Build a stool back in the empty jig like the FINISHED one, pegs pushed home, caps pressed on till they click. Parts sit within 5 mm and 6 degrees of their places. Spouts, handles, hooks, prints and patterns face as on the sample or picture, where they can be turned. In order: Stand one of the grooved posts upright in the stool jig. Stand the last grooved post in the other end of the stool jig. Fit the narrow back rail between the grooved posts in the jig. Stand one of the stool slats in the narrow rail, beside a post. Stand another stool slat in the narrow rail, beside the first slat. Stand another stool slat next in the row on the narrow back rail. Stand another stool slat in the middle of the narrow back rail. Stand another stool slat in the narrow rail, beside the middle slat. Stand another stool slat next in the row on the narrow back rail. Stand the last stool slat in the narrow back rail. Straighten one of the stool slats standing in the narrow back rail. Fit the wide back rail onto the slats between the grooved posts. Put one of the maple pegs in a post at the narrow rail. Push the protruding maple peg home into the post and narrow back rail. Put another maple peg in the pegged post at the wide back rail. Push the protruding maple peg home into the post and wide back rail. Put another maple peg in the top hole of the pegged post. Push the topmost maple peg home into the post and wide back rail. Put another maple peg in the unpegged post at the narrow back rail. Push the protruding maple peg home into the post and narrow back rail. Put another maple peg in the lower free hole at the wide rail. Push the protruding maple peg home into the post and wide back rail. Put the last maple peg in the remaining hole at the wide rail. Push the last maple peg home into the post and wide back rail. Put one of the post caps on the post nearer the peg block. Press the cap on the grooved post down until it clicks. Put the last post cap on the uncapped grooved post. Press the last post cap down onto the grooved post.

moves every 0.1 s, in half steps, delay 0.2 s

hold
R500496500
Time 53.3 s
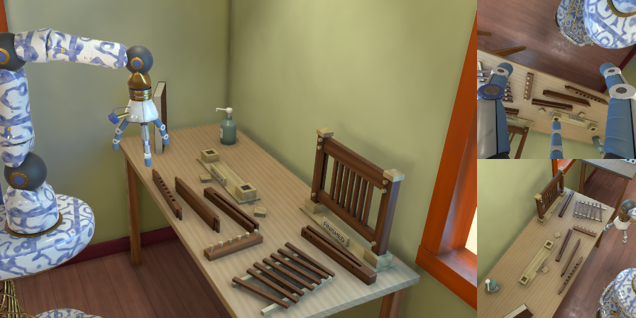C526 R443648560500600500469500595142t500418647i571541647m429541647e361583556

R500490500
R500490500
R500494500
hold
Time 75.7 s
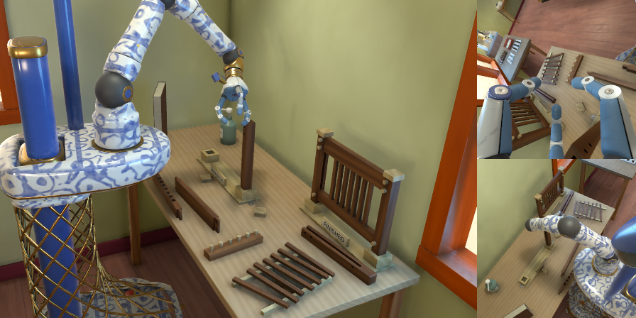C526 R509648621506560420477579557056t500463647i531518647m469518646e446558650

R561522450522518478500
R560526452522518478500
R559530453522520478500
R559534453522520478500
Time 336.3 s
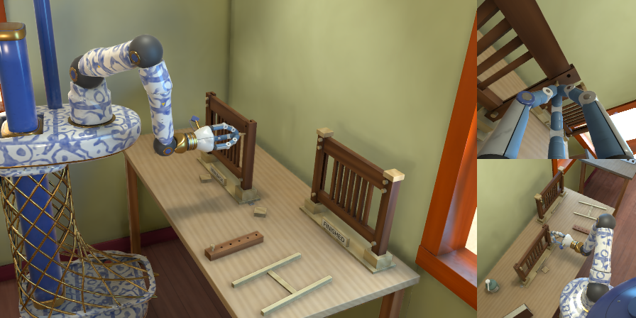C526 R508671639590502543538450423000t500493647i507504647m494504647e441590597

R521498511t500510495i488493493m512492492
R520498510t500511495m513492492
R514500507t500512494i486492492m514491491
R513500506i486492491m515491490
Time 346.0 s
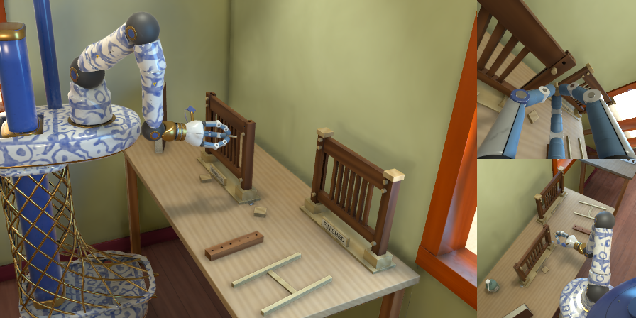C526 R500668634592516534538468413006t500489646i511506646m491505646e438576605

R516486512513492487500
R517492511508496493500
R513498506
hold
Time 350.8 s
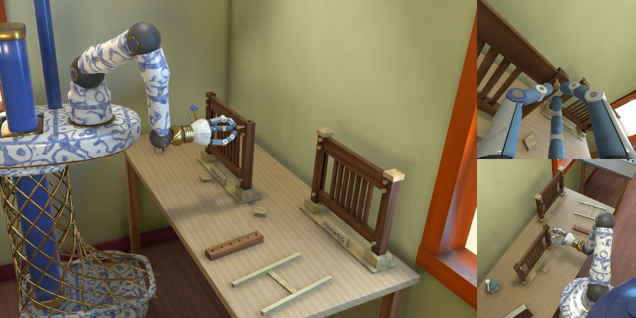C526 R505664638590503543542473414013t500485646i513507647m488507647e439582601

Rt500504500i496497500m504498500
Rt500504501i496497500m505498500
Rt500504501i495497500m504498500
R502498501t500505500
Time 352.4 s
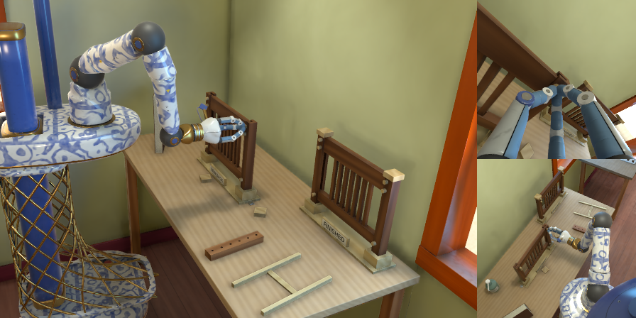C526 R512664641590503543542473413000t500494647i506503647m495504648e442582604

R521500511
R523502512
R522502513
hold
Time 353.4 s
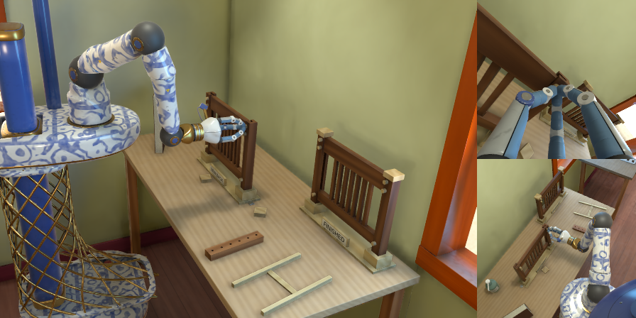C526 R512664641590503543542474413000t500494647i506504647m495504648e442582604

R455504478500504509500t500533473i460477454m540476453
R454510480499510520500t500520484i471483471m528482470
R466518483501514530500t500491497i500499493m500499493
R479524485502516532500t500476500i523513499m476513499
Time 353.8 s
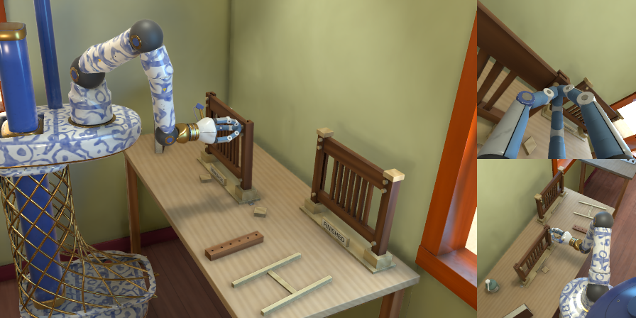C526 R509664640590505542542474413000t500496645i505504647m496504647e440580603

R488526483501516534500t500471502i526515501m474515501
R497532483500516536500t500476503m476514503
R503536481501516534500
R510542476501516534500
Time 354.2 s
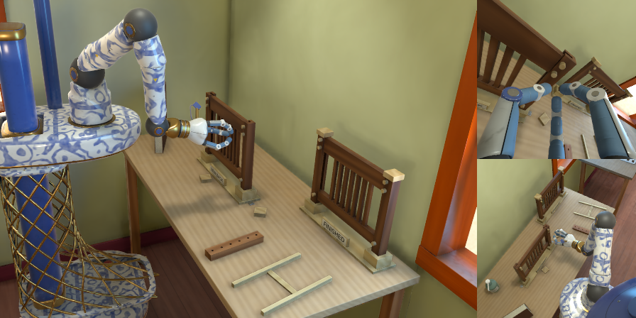C526 R502670635591527532536485408029t500476645i519511645m481511645e436572606

R515546474500514536500
R518548473500514536500
R521548472500516536500
R521550470500516536500
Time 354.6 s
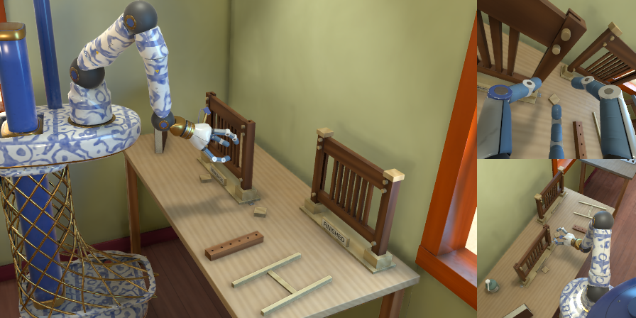C526 R503680630584549522528495404056t500464646i531518647m469518646e436569611

R523552471501516534500
R526554470499516533500
R528554471498516535500
R529552474498518535500
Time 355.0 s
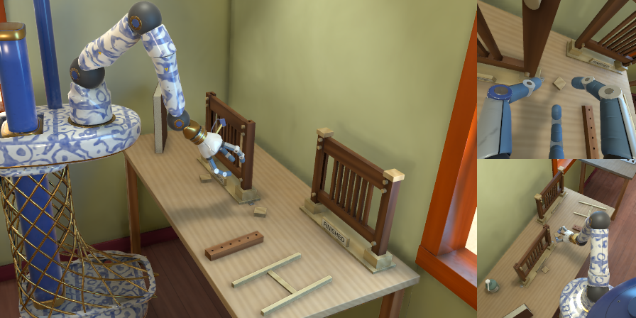C526 R508692623571569514517502402056t500464646i531518647m469518646e439570613

R530550475498518535500
R533550478496516534500
R536548482496516534500
R539544488496514534500
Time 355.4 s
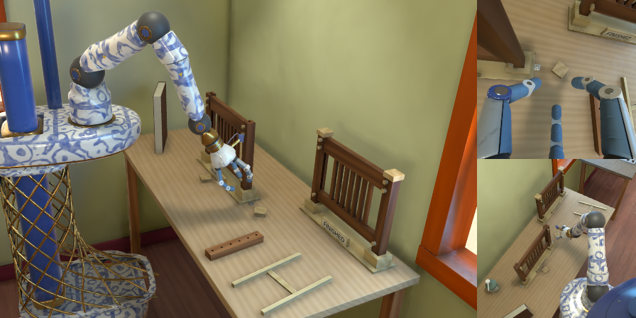C526 R514704617552585506504505400056t500464646i531518647m469518646e445577613

R542540492496512534500
R547534503498510535500e539580511
R550528512500508536500
R549526513499508533500
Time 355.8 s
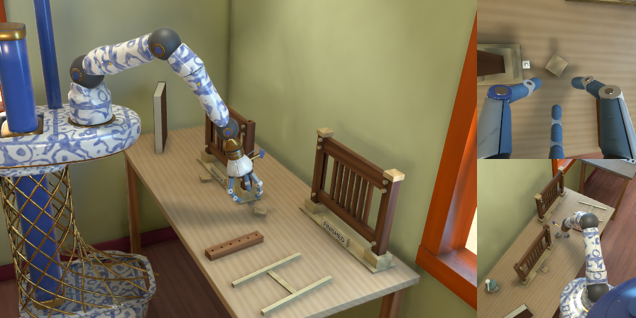C526 R522714614529596501492503400056t500464646i531518647m469518646e454590615

R542526514498506526500
R527524509498502517500
R512520504498502508500
R504512500
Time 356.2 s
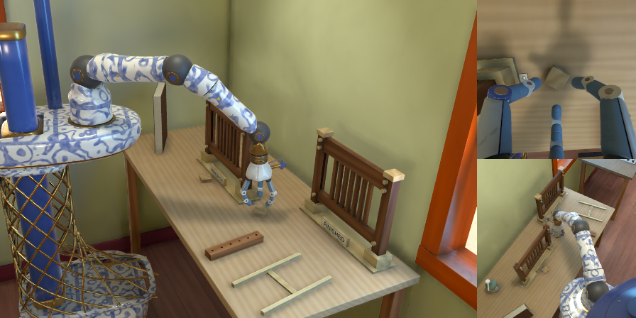C526 R531721617504600501486501401056t500464646i531518647m469518646e462612621

R503504499
hold
hold
R500500500
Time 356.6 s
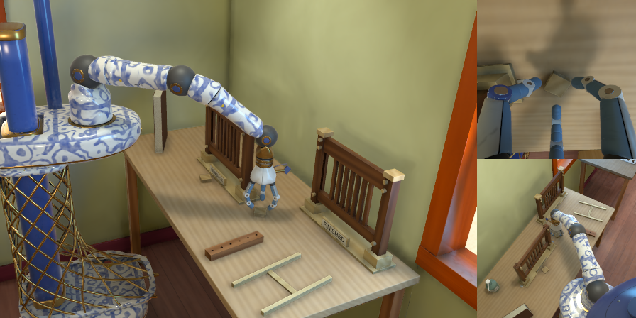C526 R533724617500600500485500401056t500464646i531518647m469518646e463619624

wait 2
R498508499
R498518499
R500526500
R500526500
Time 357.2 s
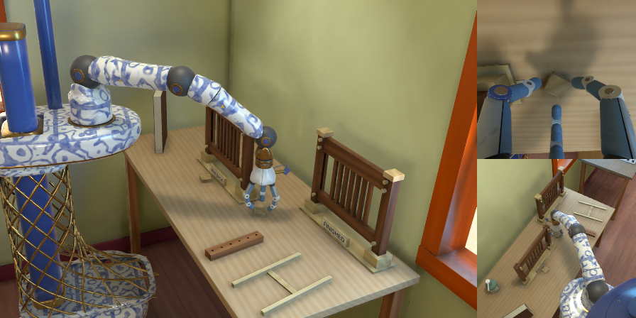C526 R532725617500600500485500401056t500464646i531518647m469518646e463619624

R500524500
R501516498
R500510500
R500502500
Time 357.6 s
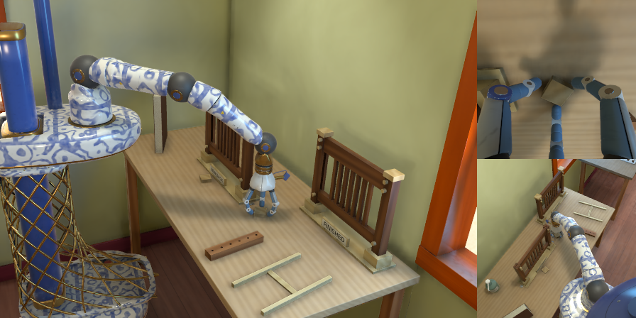C526 R533731617500600500485500401056t500464646i531518647m469518646e464624624

hold
Rt500502500i497499500m502499500
Rt500505500i496498500m504498500
Ri496498500
Rt500504500i496498500m504498500
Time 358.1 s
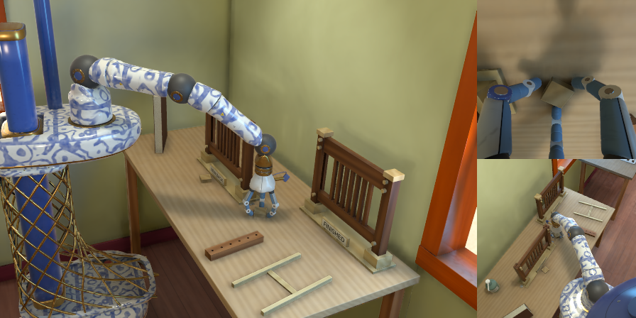C526 R533731617500600500485500401056t500464646i531518647m469518646e464625625

Rt500504500i496498500m504497500
Rt500504500i496498500
Rt500504500i500501500m499500500
Rt500504500i500501500m499501500
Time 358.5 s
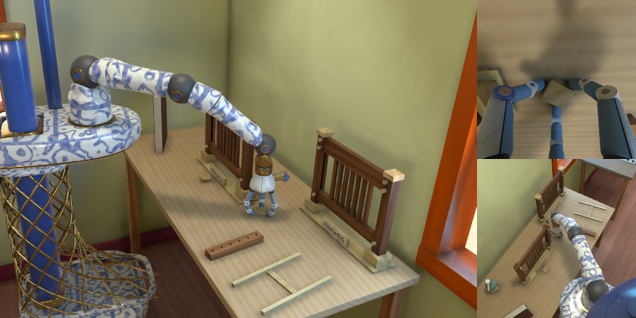C526 R533731617500600500485500401046t500470646i527516647m472516647e464625624

Rt500505500
hold
Rt500505500
Rt500505500
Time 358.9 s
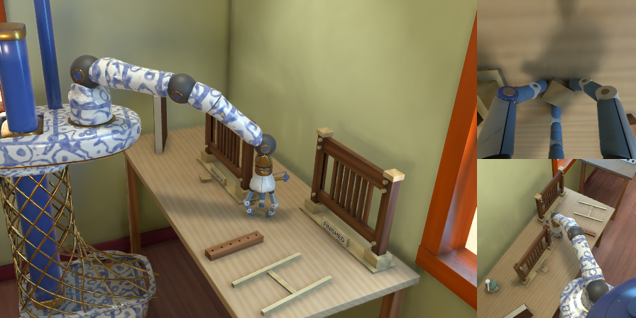C526 R533731617500600500485500401044t500475646i527516647m471516647e464625625

Rt500505500
Rt500505500
Rt500505500
Rt500505500
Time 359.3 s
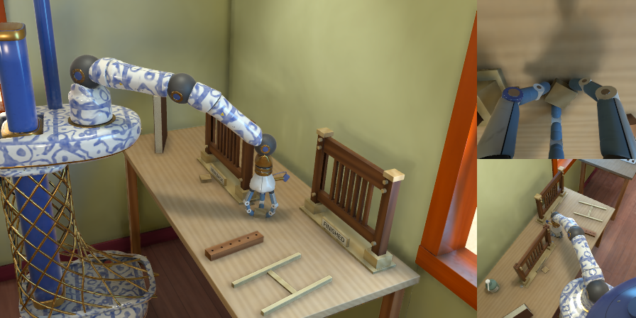C526 R533731617500600500485500401040t500480647i527516647m471516647e464625624

Rt500505500
Rt500505500
Rt500505500
Rt500505500
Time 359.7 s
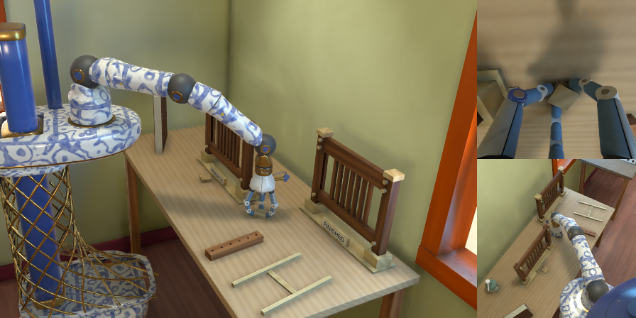C526 R533731617500600500485500401036t500486647i527516647m471516647e464625624

Rt500506500
Rt500506500
Rt500502498i495497498m505498498
Rt500504496i491494497m510495497
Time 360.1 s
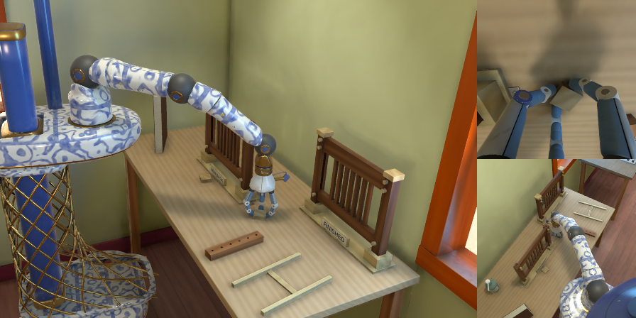C526 R533731617500600500485500401033t500492647i527516647m471516647e464625624

Rt500507495i486492495m514493495
Rt500507496
hold
Rt500505497
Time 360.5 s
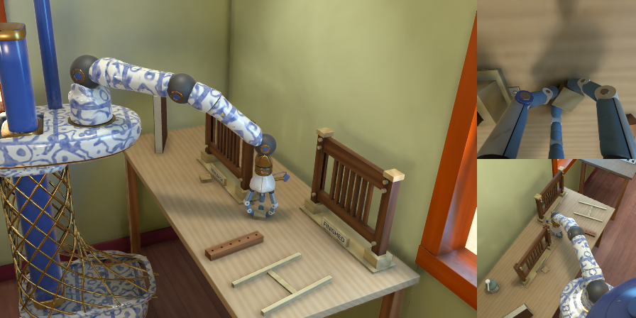C526 R533731617500600500485500401027t500495645i526514646m473514646e464625624

Ri487496496
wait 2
Rt500502499i494498498m506497498
Rt500500501i500499500m501500500
Rt500499500i501500500m499501500
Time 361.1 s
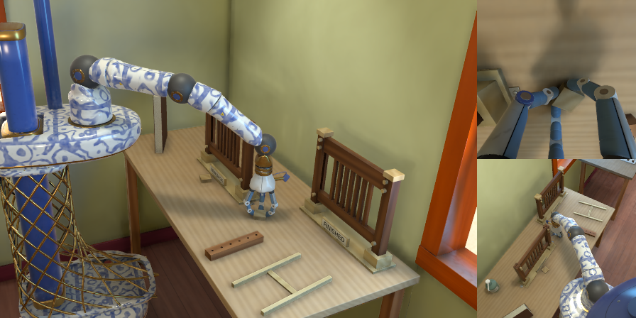C526 R533731617500600500485500401026t500496644i525513646m473514646e464625625

Rt500498500i501501500m499501500
Rt500498499i501501500m498501500
Rt500497500i502502500m498501500
Rt500486501i507505500m493505500
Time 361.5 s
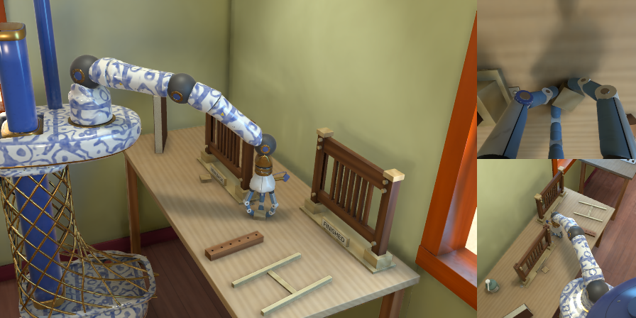C526 R533731617500600500485500401030t500494645i527514646m472515646e464625624

Rt500474501i511508500m489508500
Rt500474501
Ri505504500m494504500
Ri500501500m499501500
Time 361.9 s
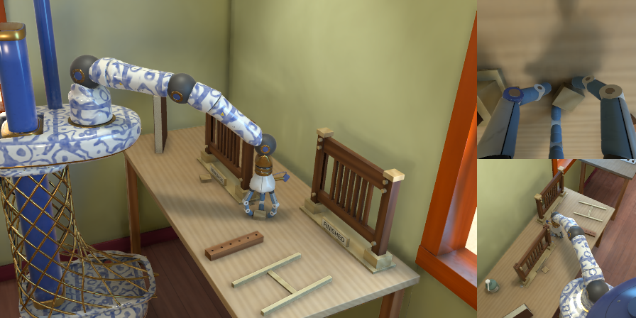C526 R533731617500600500485500401054t500476646i535519647m464520646e464625624

Ri498499500m502499500
Ri497498500m503498500
Ri496498500m504498500
Ri496498500m504498500
Ri496498500m505498500
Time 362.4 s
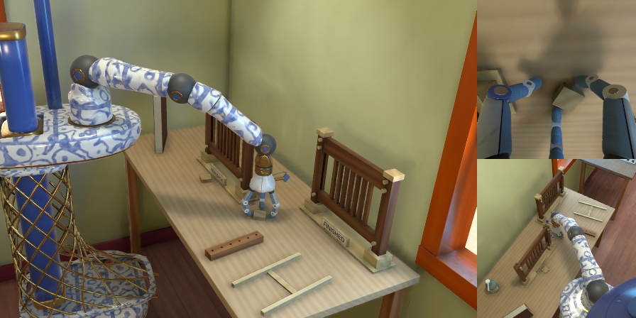C526 R533731617500600500485500401065t500464646i536521647m462522646e464625624

Rm504498500
hold
R500496500
R500490500
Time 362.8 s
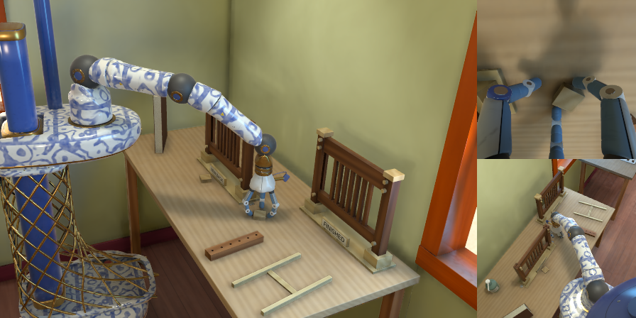C526 R533731617500600500485500401058t500464646i532519647m467519646e464625624

R500482500
R498478499
R498478499
R500482500
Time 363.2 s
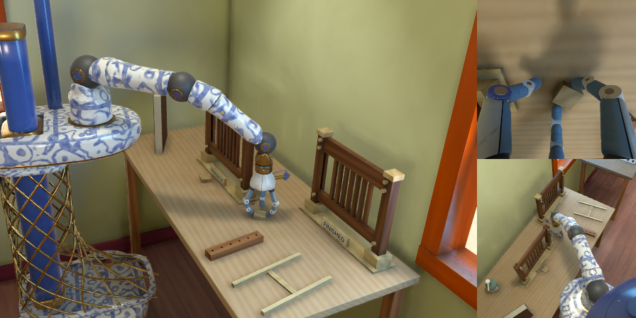C526 R533729617501600500485500401057t500464646i531518647m468519646e464623624

R500488500
hold
hold
hold
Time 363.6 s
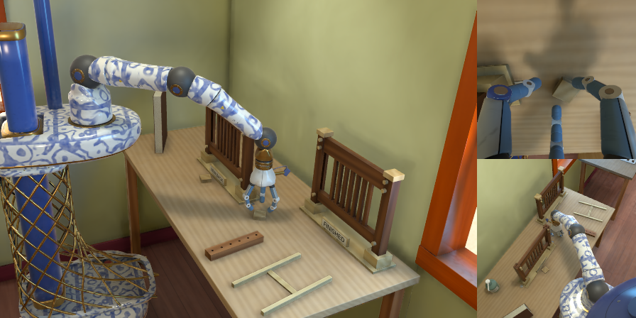C526 R533725617501600500485500401057t500464646i531518647m468519646e463619624

hold
hold
R500496491
R499494479
R498492477
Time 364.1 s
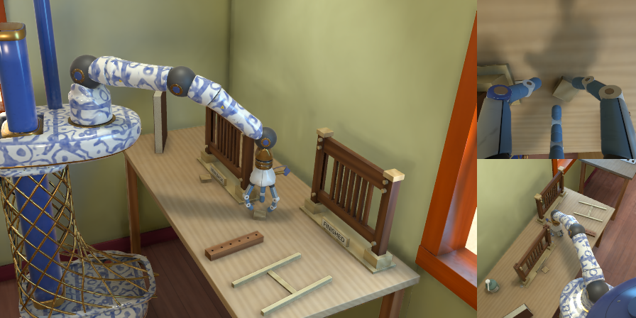C526 R532725617500600500485500401057t500464646i531518647m468519646e463619624

R499494479
R499496488
hold
hold
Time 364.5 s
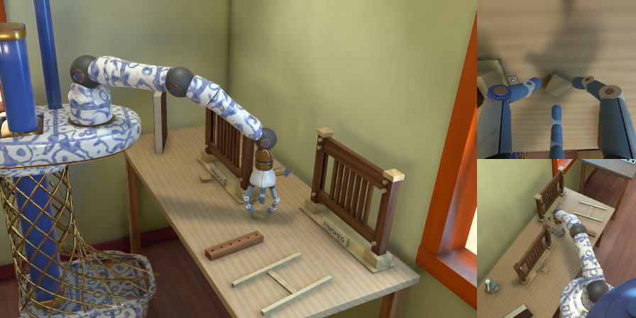C526 R532724612500600500485500401057t500464646i531518647m468519646e463619622

hold
hold
R499508497
R499518497500498500500
R498524499
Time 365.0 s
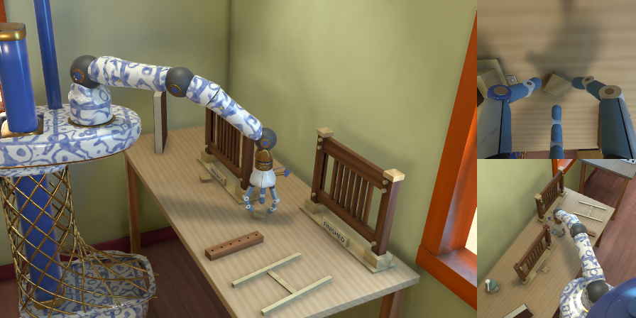C526 R532724612500600500485500401057t500464646i531518647m468519646e463619621

R499526502
R500524500
R500518500
hold
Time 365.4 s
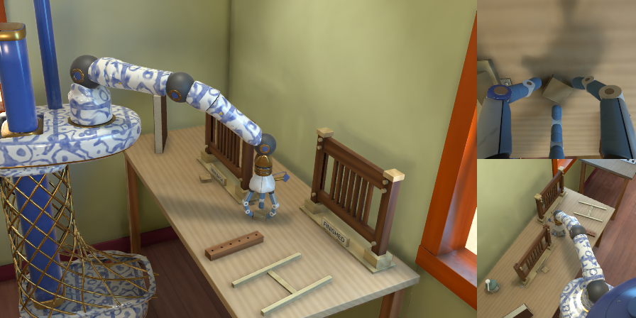C526 R532729612500600500486500401057t500464646i531518647m468519646e463624622

R500502500
Rt500502500i498499500m502499500
Rt500504500i496497500m504498500
hold
Rt500504500i496497500m504498500
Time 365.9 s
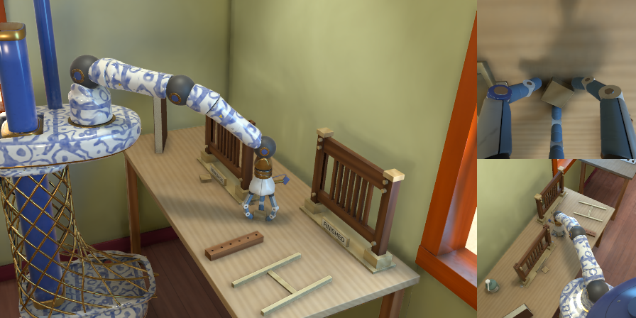C526 R532731612500600500486500401055t500465646i531518647m469518646e463626622

Rt500504500i496498500m504497500
Ri496498500
Rt500504500i500501500m499500500
Rt500504501i500501500m499501500
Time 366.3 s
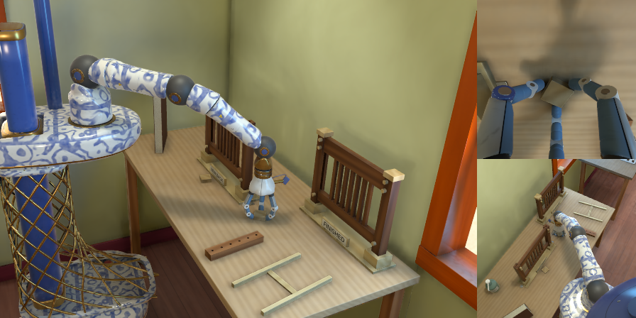C526 R532731612500600500486500401046t500470646i527515647m472516647e463626622

hold
Rt500504500
Rt500506500
Rt500506500
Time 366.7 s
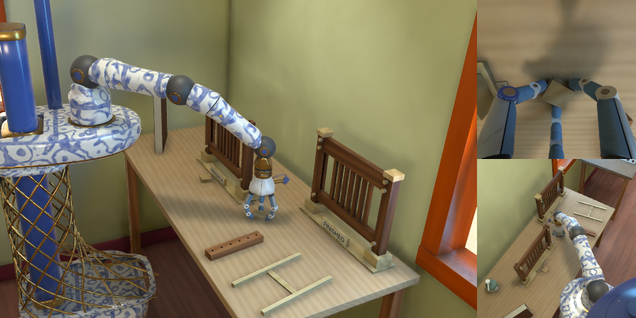C526 R532731612500600500486500401044t500474647i527516647m471516647e463626622

Rt500505500
Rt500506500
Rt500506500
Rt500506500
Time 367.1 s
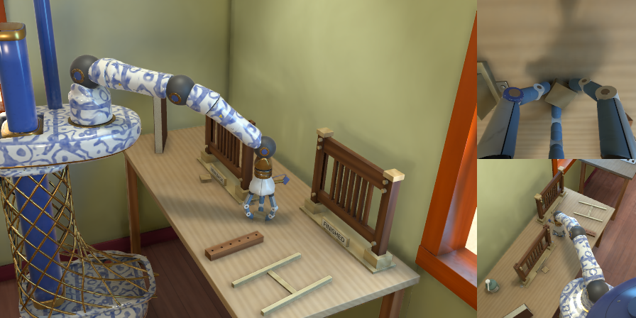C526 R532731612500600500486500401040t500480647i527516647m471516647e463626622

Rt500506500
Rt500506500
Rt500506500
Rt500506500
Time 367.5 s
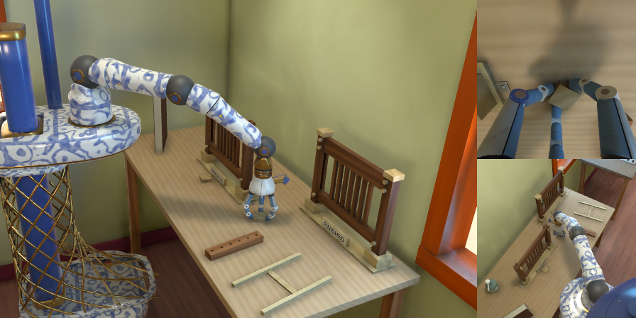C526 R532731612500600500486500401036t500487647i527516647m471516647e463626622

Ri499499500m501500500
Rt500504497i494496498m506497498
Rt500506495i489494496m511494496
Rt500507494i486492494m514492495
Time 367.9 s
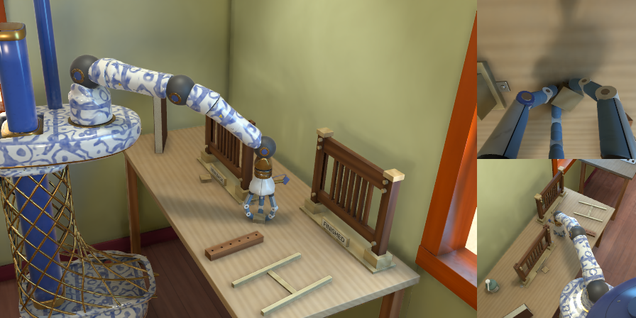C526 R532731612500600500486500401032t500493647i527516647m471516647e463626622

Rt500507496i487494495m512494496
Rt500505497
hold
hold
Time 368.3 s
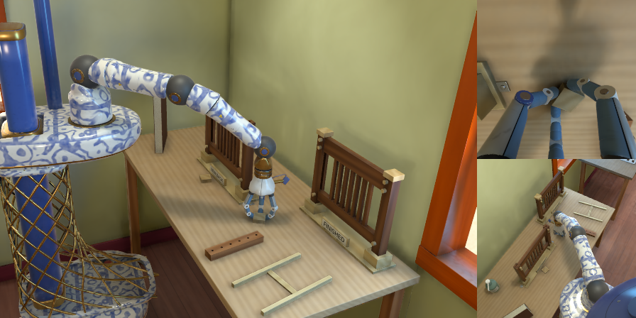C526 R532731612500600500486500401026t500496644i525513646m473514646e463626622

Rt500502499i494498498m506498498
Rt500500501i499500500m501500500
Rt500499500i501500500m499500500
Rt500498500i501501500m499501500
Rt500498499i502501500m498501500
Rt500497500i502502500m498502500
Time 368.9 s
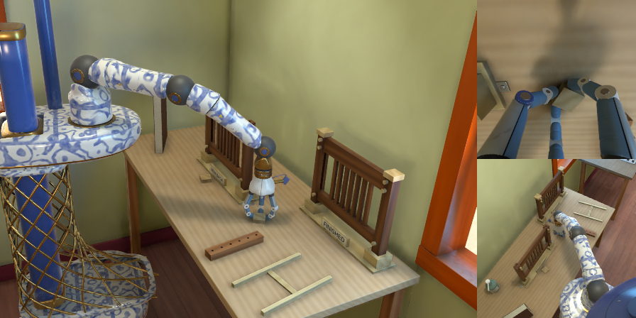C526 R532731612500600500486500401029t500495645i527514646m472514646e463626622

Rt500486501i507505500m493505500
Rt500474502i511508500m488508500
Rt500475501m490507500
Rt500483501i505504501m495504501
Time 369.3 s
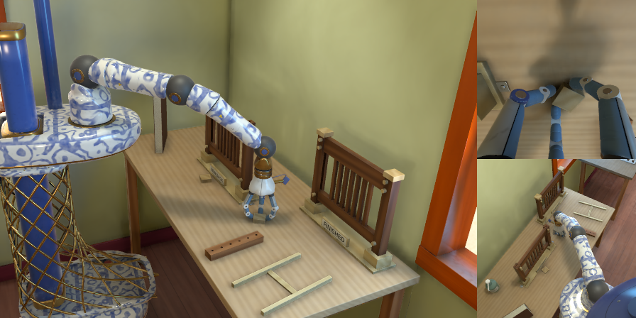C526 R532731612500600500486500401041t500486645i531517646m468517646e463626622

Ri500501500m500501500
Rt500497500i498499500m503499500
Ri496498500m504498500
Rt500499500i496497500m504498500
Ri496497500m504497500
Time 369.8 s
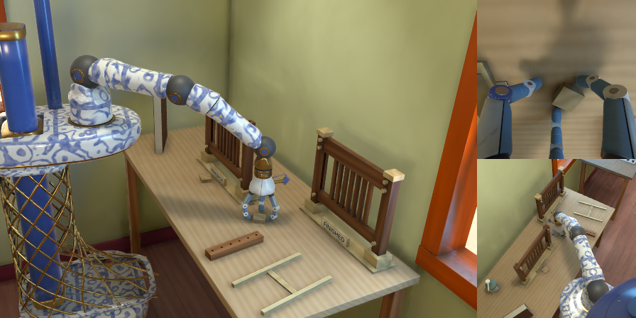C526 R532731612500600500486500401066t500465647i537522646m461522646e463626622

Ri497498500m504497500
Rm504498500
hold
R500496500
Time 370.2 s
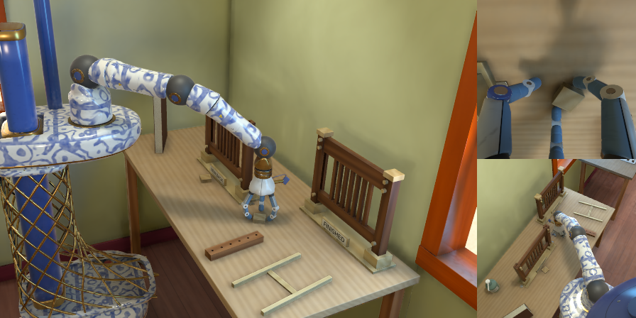C526 R532731612500600500486500401060t500464646i533519647m466519646e463626622

R500488500
R500482500
R501478498
R498480499
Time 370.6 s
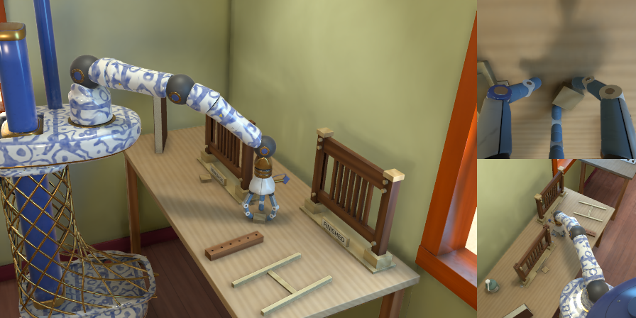C526 R532730612500600500486500401057t500464646i532518647m468518646e463625622

R498482499
R500488500
R500494500
hold
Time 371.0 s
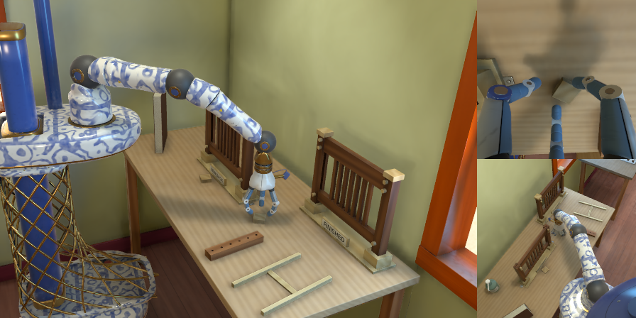C526 R532726612501600500486500401057t500464646i532518647m468518646e463621622

hold
hold
hold
R500496500500504500500
R501492498500510500500
